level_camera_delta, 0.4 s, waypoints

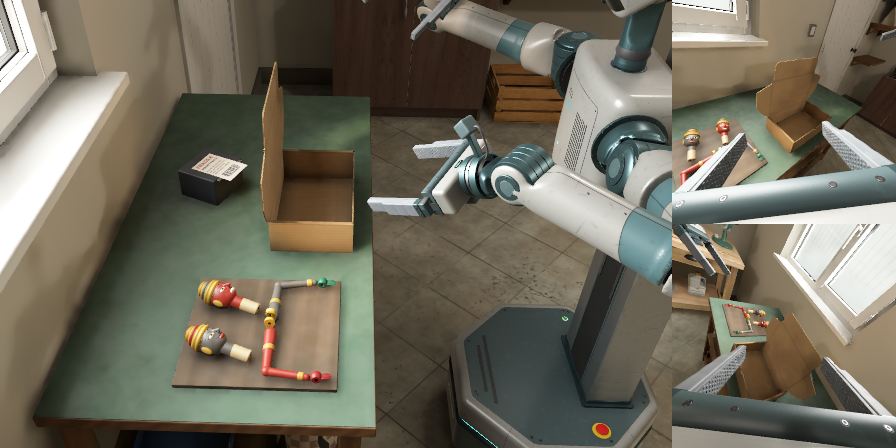R 124 526 1378, -66 47 -59, -75 -39 53, 128. L 113 639 918, -59 47 65, 60 -28 75, 128. Base. Camera 967, 0 63 78, 100 0 0

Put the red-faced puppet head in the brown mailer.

R501499499500500500500 L501500499500500500500 B503485507
